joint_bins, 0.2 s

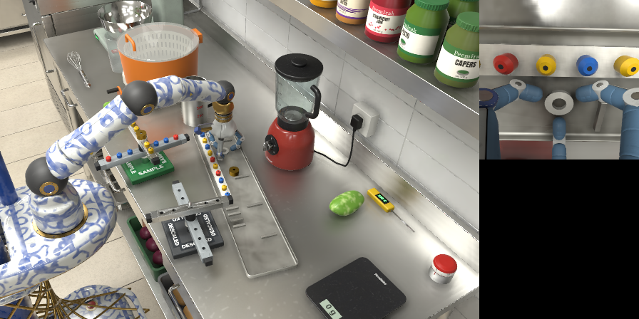R joints 7 51 23 69 -20 64 -33, 641 54 4, 1 0 -100, 65 76 0, 46, tips 0 -31 133, 27 15 133, -27 16 133. Torso joints 522. Base. Camera 27 -1113 1107, 38 65 -65, 87 -49 2

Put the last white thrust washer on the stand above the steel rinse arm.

127 129 128 126 128 131 128 68 128 131 127 125 126 128 132 126 128 128 128 128 128
